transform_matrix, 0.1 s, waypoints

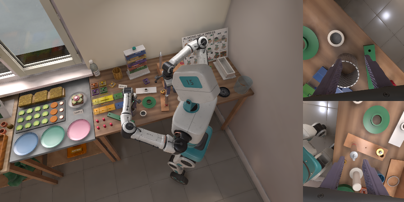R 304 -160 250, 0 0 -100, 68 -73 0, 45. L 504 58 128, 0 0 -100, -10 100 0, 57. Base. Camera -25 606 1391, 29 -46 -84, -89 -46 -5
right matrix: 0.729 0.685 -0.002 0.304 0.685 -0.729 0.001 -0.160 -0.001 -0.002 -1.000 0.250; gripper: 0.045
left matrix: -0.995 -0.096 -0.002 0.504 -0.096 0.995 0.004 0.058 0.002 0.004 -1.000 0.128; gripper: 0.057
base: 0.000 0.000 0.000

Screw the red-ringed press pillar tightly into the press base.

right matrix: 0.729 0.684 -0.004 0.304 0.684 -0.729 0.000 -0.161 -0.003 -0.003 -1.000 0.212
left matrix: -0.995 -0.097 0.000 0.503 -0.097 0.995 -0.003 0.058 0.000 -0.003 -1.000 0.128
base: 0.000 0.000 0.001
